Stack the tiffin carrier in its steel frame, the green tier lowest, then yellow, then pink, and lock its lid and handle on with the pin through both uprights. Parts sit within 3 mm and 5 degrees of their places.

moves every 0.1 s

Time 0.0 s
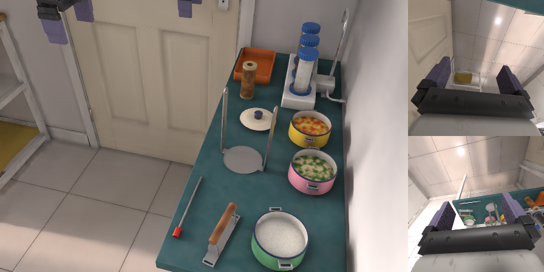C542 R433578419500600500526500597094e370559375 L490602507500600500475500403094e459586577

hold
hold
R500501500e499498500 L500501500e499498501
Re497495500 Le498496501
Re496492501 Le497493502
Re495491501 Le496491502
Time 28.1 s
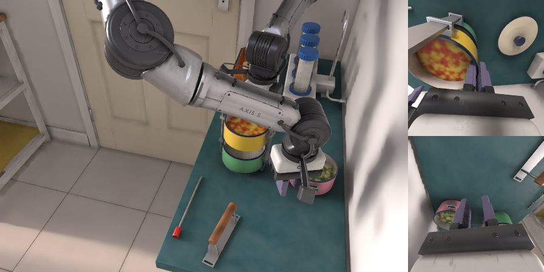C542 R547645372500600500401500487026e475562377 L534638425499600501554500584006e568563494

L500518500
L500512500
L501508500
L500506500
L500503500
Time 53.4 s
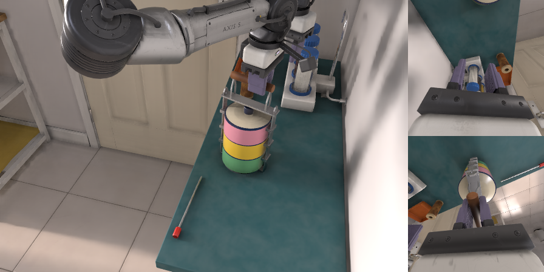C542 R531608411500600501446500416017e464553365 L551605444500600500424500565040e575567521

R500506500
hold
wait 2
R500500500500500500519
hold
hold
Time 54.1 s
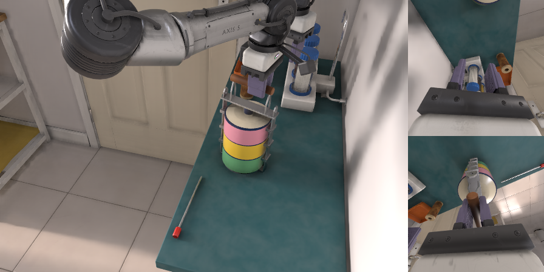C542 R531609411500600501445500416020e464554366 L551605444500600500424500565040e575567521

hold
hold
hold
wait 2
R500495500
R500488500500500500497
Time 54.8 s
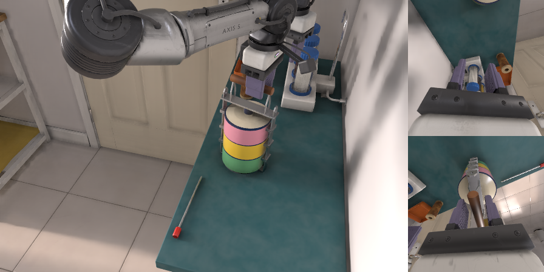C542 R531608411500600501446500416036e464553366 L551605444500600500424500565040e575567521

R500477499
R499470499
R497472496500502500500
R494481493500505500500
R489496487500509500500
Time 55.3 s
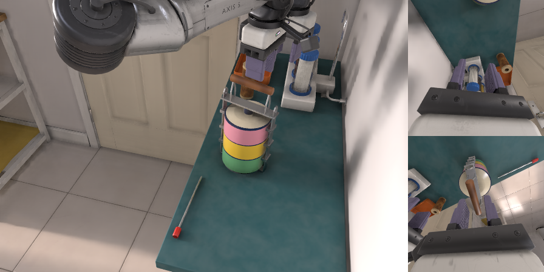C542 R530596409500600500442500419033e463549362 L551605444500600500424500565040e575567521

R485509481500513501500 L500500500
R480520475501516501500
R477526471501518500500
R476528470500520500500
R476528470500520500500
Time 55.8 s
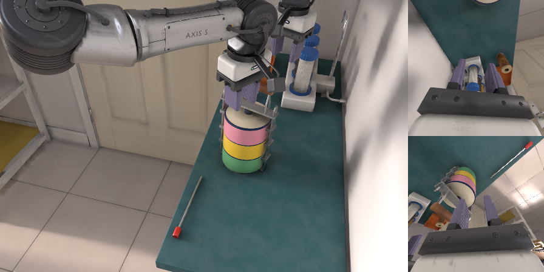C542 R519607396499600501419500441033e448548360 L551605444500600500424500565040e575567521

R476527470501520500500
R476527469501520500500
R476527470500519500500
R476527470500519500500
R476527470500520500500
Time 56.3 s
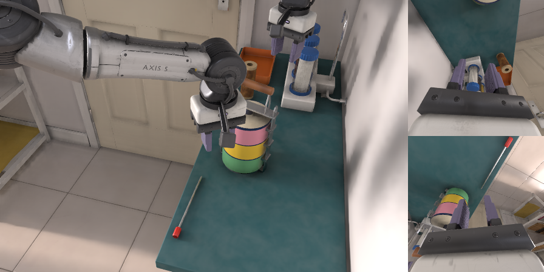C542 R506621380500600503404501473033e433546360 L551605444500600500424500565040e575567521

R476527470501520501500
R476527470501520500500
R476527470500519500500
R475528470500519500500
R476529470500519500500
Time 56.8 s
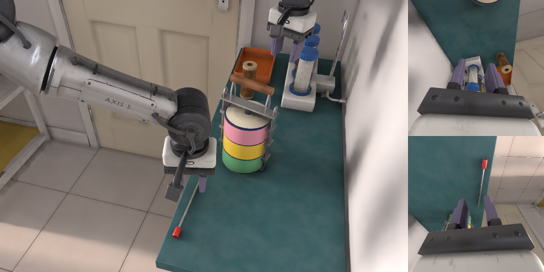C542 R494636364501600504400501508033e425546361 L551605444500600500424500565040e575567521

R478530472500519500500
R481530475500517500500
R486527483501512500500
R491523490500506500500
R496516496500503500500
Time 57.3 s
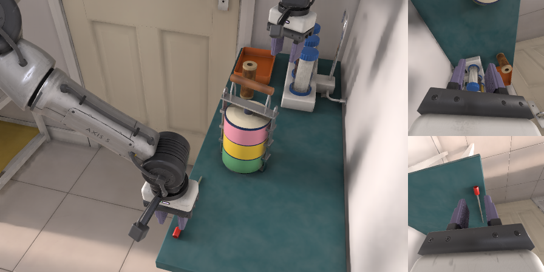C542 R486650354502600504404500530033e424550365 L551605444500600500424500565040e575567521

R499510499
R500505499
R500503499
hold
hold
hold
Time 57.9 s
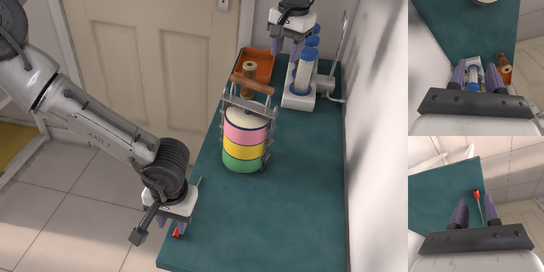C542 R486652354502600505405500530033e425552366 L551605444500600500424500565040e575567521

R501503500
R501508501
R501515501
R499521500
R499523500
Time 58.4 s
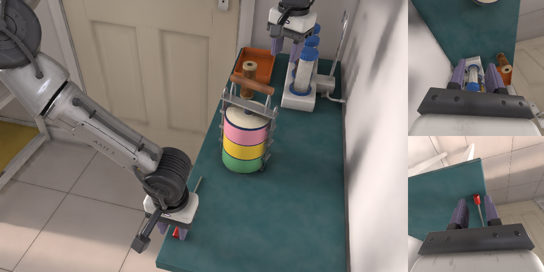C542 R486659354502600505405500530033e428555368 L551605444500600500424500565040e575567521

R500523501
R500518501
R500512500499499500500
hold
hold
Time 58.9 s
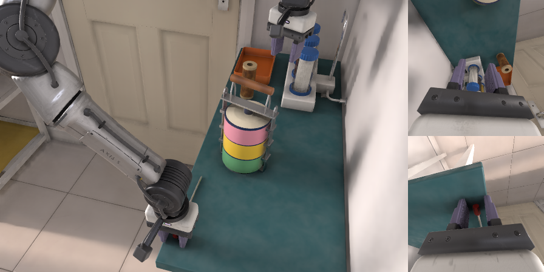C542 R486666354502600504404500529033e432560371 L551605444500600500424500565040e575567521

hold
R500500500500500500467
hold
hold
hold
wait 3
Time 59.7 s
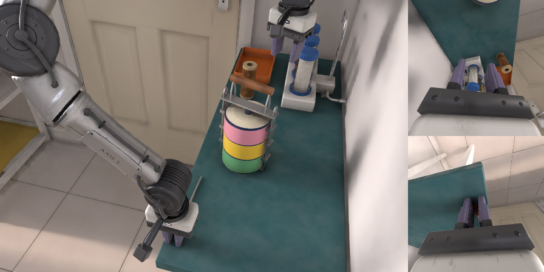C542 R486666354502600504404500529012e432560371 L551605444500600500424500565040e575567521

hold
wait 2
R500495500 L498499495
R499489501500501500500 L495498488
R495481505500504500500 L490495477
R491475511500507500500 L487493469
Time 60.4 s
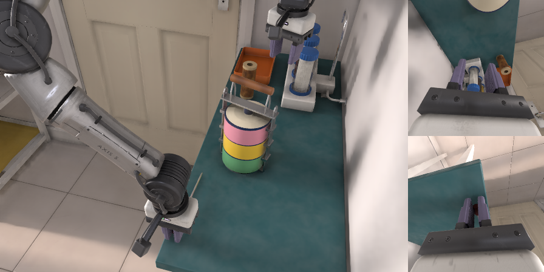C542 R485661355502600504405500532012e429557369 L549604439500600500424500565040e574567516

R485474520501512500500 L483491461
R480477527501517500500 L481491456
R477480531501519500500 L480490454
R477482532500519500500 L481491457
R477482531500519500500 L485492465
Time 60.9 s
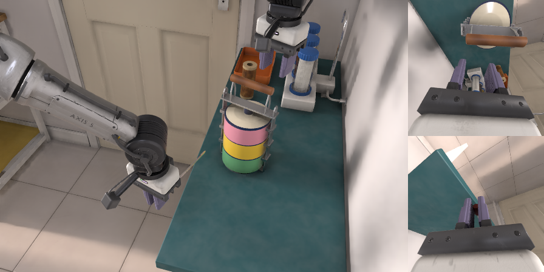C542 R475649369503600503418501557012e413549368 L539599417500600500424500565040e566564494

R477482532501519500500 L489494474
R477482532501519499500 L493496483
R477482533501519499500 L496498490
R478482533500520500500 L498500496
R480483532500520500500 L499500498
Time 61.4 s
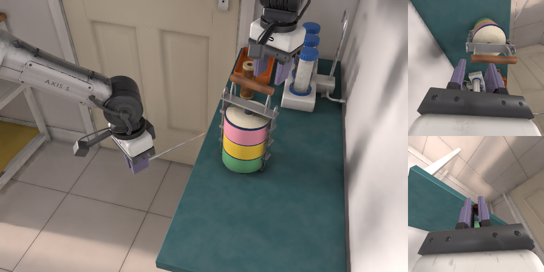C542 R463640385505600502442501582012e401541370 L536597409500600500424500565040e562562485

R483483533500519500500
R484484533501519500500
R487485534501519499500
R490485535500519499500
R493486536500519500500
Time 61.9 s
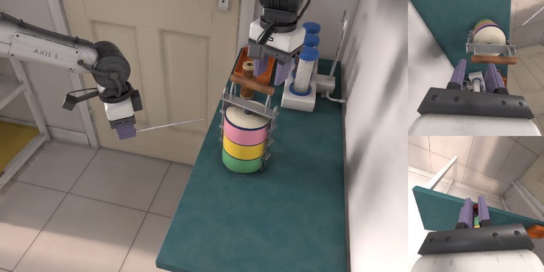C542 R456631403506600501473501596012e393538374 L536597408500600500424500565040e561562485

R496487537500519500500
R500488538500519500500
R502489539500520500500
R507490539500519500500
R510490540500519499500
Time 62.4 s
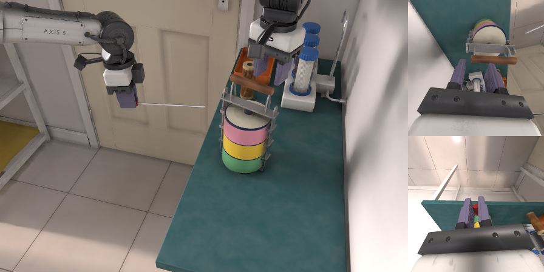C542 R456625423506600498508501600012e388547386 L535597408500600500424500565040e561562485

R513491541500519499500
R514492542501519500500
R515492542501519500500
R516492539500518500500
R516494533500516500500
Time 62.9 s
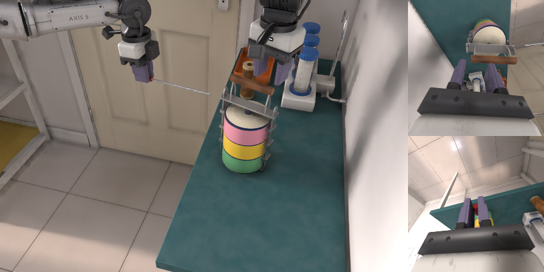C542 R463621444506600497541500591012e388564410 L536597408500600500424500565040e561562485

R516495524500513499500
R516496513500509499500
R515497505500505500500
R513499500500503500500e512509504
R509500498
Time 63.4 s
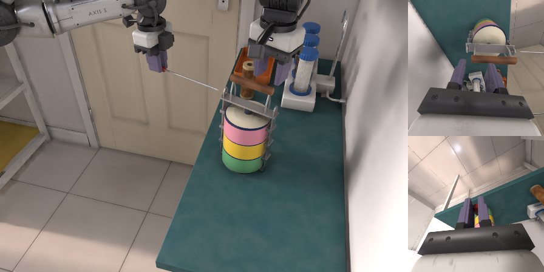C542 R471619450506600496555500584012e393571422 L536597408500600500424500565040e561562485

R505500498
hold
R501500499
R500500499
hold
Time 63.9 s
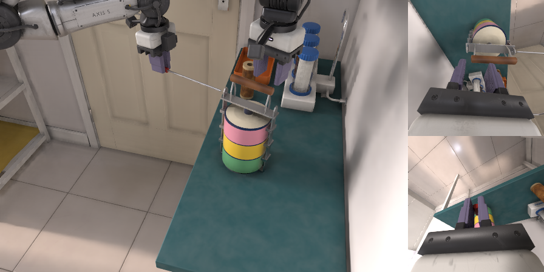C542 R472619450506600496555500584012e394572421 L536597408500600500424500565040e561562485

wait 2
R501500499
R503500498
R504499497
R504499497
R504500497
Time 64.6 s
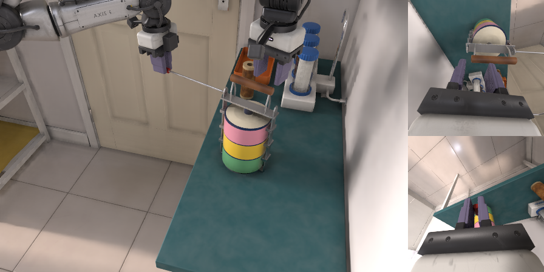C542 R474619449506600496555500584012e395573421 L536597408500600500424500565040e561562485

R504500497
R504500497
R504500497
R504500497
R504500497
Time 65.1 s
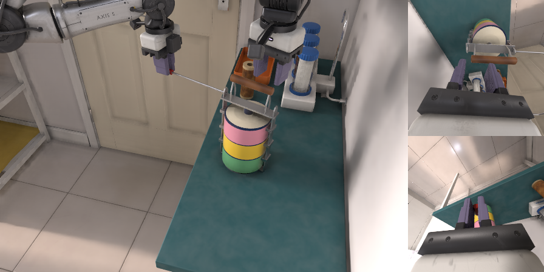C542 R476619447506600496555500584012e397574421 L536597408500600500424500565040e561562485

hold
hold
hold
hold
R504499498
R509499494
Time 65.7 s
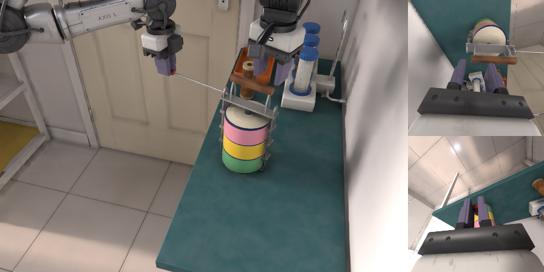C542 R477619447506600496555500584012e397574420 L535597408500600500424500565040e561562485

R515500490
R519500488
R520500488
R520500487
R519500487
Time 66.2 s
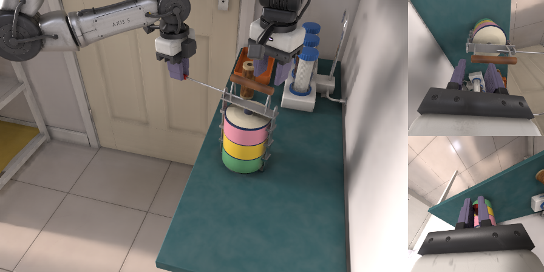C542 R486619441506600496555500584012e405578419 L536597408500600500424500565040e561562485

R519500487
R520500488
R520500487
R518500488
R516500490
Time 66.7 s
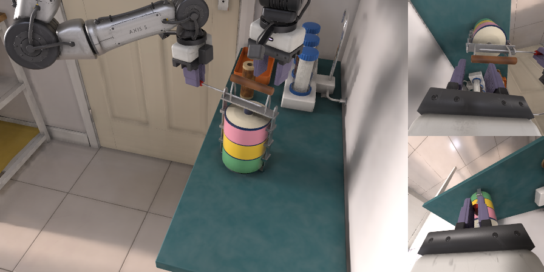C542 R496619434506600496555500584012e414582417 L536597408500600500424500565040e561562485

R512499492
R507500495
R504500498
R502500499
hold
